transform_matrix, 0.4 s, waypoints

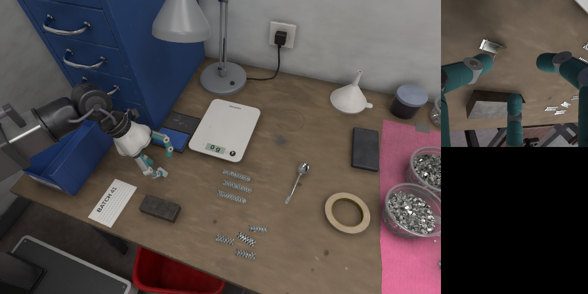R 407 500 67, 37 8 -92, 93 -1 37, 51, tips 0 -33 146, 29 17 147, -29 17 147. Camera 756 179 727, -26 52 -81, 93 37 -6
matrix: -0.021 0.927 0.374 0.407 0.996 -0.012 0.084 0.500 0.082 0.375 -0.923 0.067; gripper: 0.051; thumb: 0.000 -0.033 0.146; index: 0.029 0.017 0.147; middle: -0.029 0.017 0.147

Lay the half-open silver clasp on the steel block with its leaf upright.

matrix: -0.019 0.927 0.376 0.407 0.996 -0.013 0.084 0.500 0.082 0.376 -0.923 0.027; thumb: 0.000 -0.034 0.146; middle: -0.029 0.016 0.147
